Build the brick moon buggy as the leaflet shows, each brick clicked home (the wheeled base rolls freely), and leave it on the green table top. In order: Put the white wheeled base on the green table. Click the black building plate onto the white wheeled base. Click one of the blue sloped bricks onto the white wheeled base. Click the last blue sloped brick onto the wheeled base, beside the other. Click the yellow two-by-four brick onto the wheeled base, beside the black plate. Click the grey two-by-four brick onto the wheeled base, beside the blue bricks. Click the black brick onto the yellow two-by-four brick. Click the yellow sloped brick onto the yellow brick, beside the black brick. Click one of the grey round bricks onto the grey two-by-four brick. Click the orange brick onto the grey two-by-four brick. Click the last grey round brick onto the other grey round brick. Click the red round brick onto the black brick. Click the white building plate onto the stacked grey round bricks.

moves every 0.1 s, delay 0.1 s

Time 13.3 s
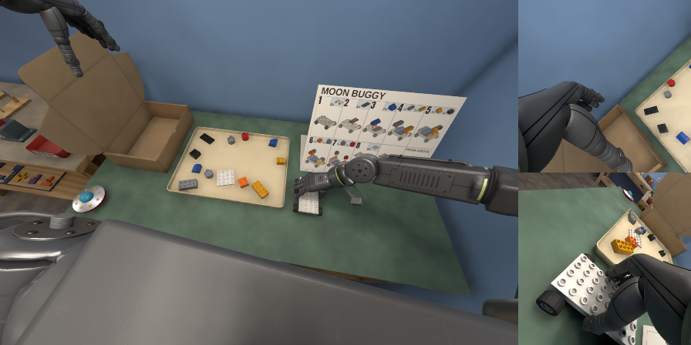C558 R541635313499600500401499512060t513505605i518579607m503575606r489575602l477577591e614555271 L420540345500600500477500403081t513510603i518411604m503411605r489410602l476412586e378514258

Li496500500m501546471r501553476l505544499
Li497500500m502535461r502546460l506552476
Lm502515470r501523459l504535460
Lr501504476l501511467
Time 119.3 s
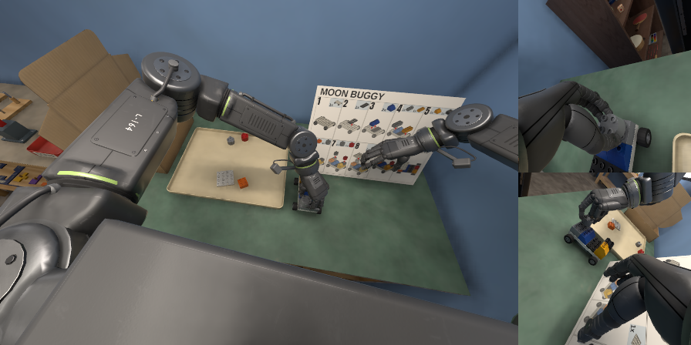C558 R591611326500600500401500512080t513493604i518585606m503585606r489586602l477583588e622547255 L535623304501600502441499581024t513481605i520444605m505445605r491464547l482465543e456548329

L499503499
L499504499
hold
hold
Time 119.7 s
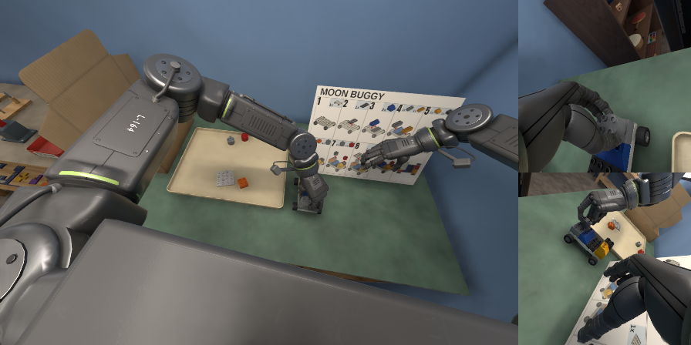C558 R591611326500600500401500512080t513493604i518585606m503585606r489586602l477583588e622547255 L535624304501600502442499581024t513481605i520444605m505445605r491464547l482465543e457548329

hold
L499504499t503464484i498517494m499517492
L499508499t504462482i498518493m499518491
L499511499i497519493
L499513499
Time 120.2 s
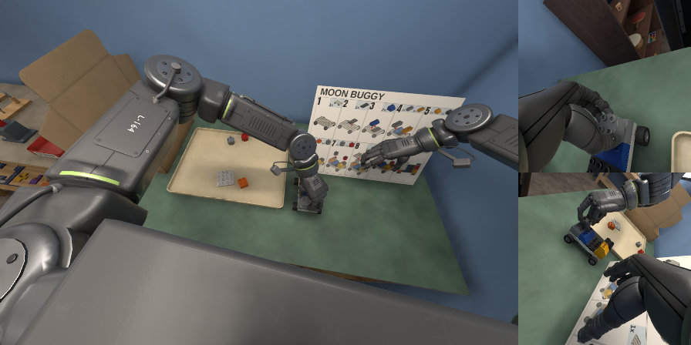C558 R592611326500600500401500512080t513493604i518585606m503585606r489586602l477583588e622547256 L535625304501600502442499581023t512480604i521444605m503445605r491464547l482465543e457549330

L499511499
hold
L499505500
L499501500500500500500
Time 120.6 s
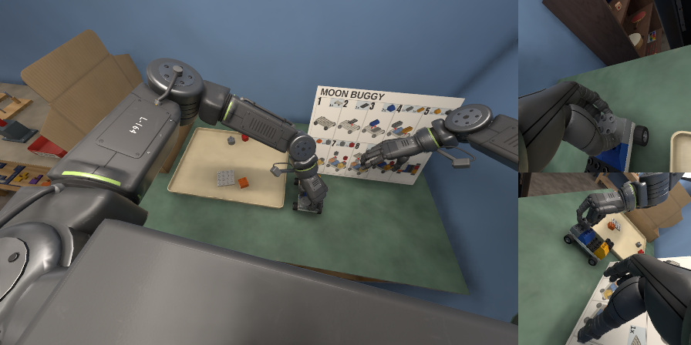C558 R592611327500600500401500512080t513493604i518585606m503585606r489586602l477583588e622547256 L535626305501600502442499581023t512481604i519444605m503446604r491464547l482465543e457550330

L499500500
hold
hold
hold
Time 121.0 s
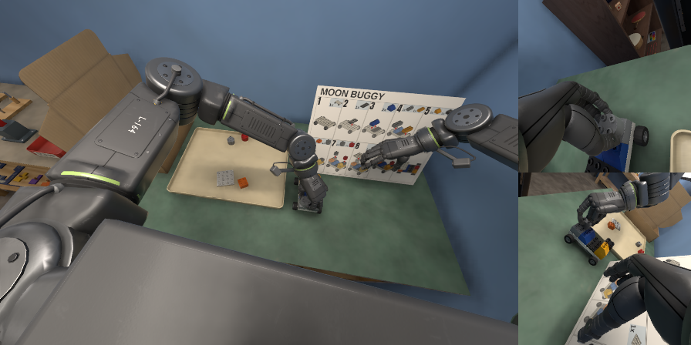C558 R592611326500600500401500512080t513493604i518585606m503585606r489586602l477583588e622547256 L535626304501600502442499581023t512481604i519444605m503446604r491464547l482465543e457549329

L499500499t502479494i499510497m501509497
Lt500501500i500501500m500501500
L499500499i500499500m500499500
Lt500501500i500498500m500498500
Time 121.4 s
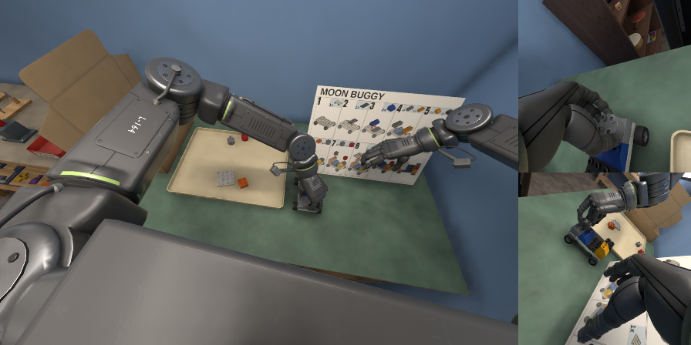C558 R592611326500600500401500512080t513493604i518585606m503585606r489586602l477583588e622547256 L535626305501600502442499581026t512483604i519444605m503445604r491464547l482465543e457549329

Lt500501500i500498500m500498500
Lt500501500i500497500m500497500
Lt501507500i500492500m500491500r500500501l500501503
L499499499t501511500i500486500m501486501r500502505
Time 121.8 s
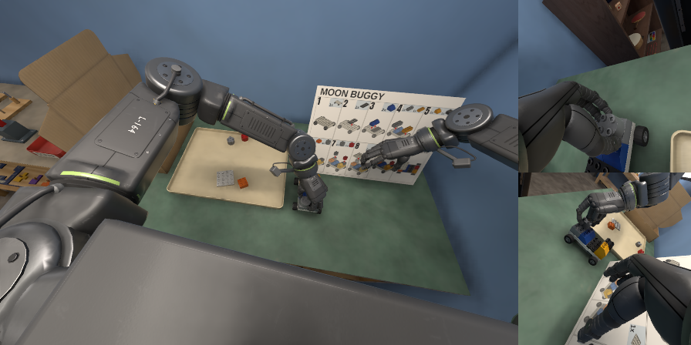C558 R591610326500600500401500512080t513493604i518585606m503585606r489586602l477583588e622547255 L535626304501600502442499581031t512485604i519440605m503442604r491464547l482465543e456549329

L499496499t501511500i500487500m502486501r500501504l501502505
L499493499l500500503
L499486499t500503500m501495500r500500502l500500502e500489501
L497480500m501498500l500500501
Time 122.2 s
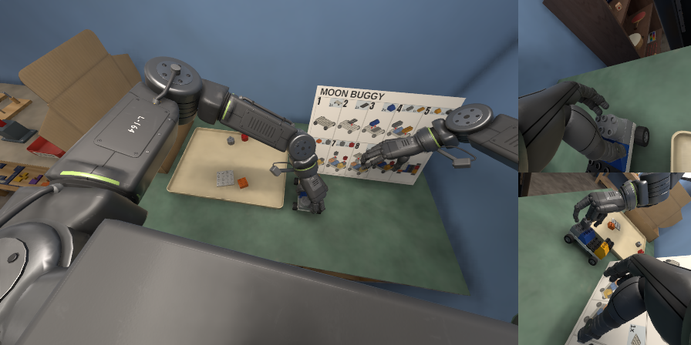C558 R591611326500600500401500512080t513493604i518585606m503585606r489586602l477583588e622547255 L535625304501600502442499581057t513496604i519426605m505427605r491465552l482466547e456548329

L486480506500502500500r500500502l500500501
L471485512500504500500l501500501
L451494521499506501500r500500502e456499501
L436502528499508501500l501500501e446504499
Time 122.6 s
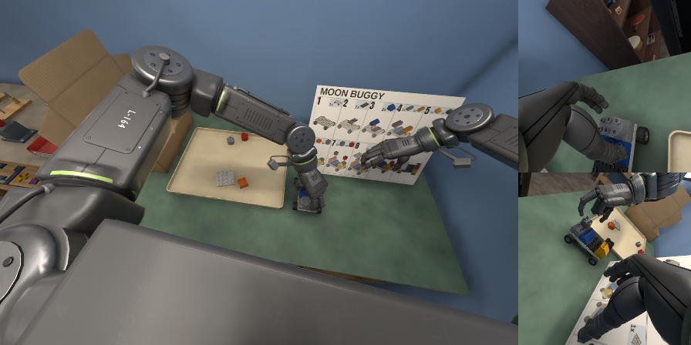C558 R591610326500600500401500512080t513493604i518585606m503585606r489586602l477583588e622547256 L530619307501600502444499583058t512497604i519426605m505426605r491465554l482466549e449545330

L427508532499509501500e442506496
L424512533499510501500l500501501e442509492
L423516533499510501500r500501501e445510489
L425519532499509501500e453511488
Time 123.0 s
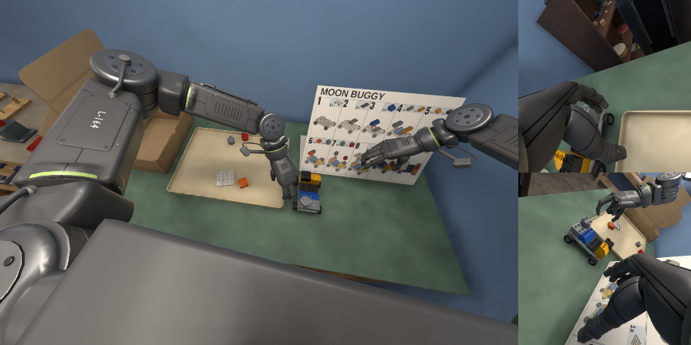C558 R592610326500600500401500512080t513493604i518585606m503585606r489586602l477583588e622547255 L508621317501600501452499588058t512497604i519426605m505426605r491466555l482467550e430547328

L433520528499508502500
L444520523500507502500
L459518516
L473516510500504501500
